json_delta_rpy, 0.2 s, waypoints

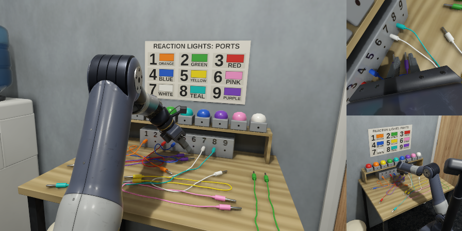R 660 -31 878, 43 -50 -75, -76 -65 0, 26. Base. Camera -175 -219 1175, 94 28 -20, 29 -96 3

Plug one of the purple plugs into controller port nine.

{"arm": {"position": {"x": -3.2, "y": 12.7, "z": -10.8}, "rotation": {"roll": 0.0, "pitch": 0.0, "yaw": -5.5}}}
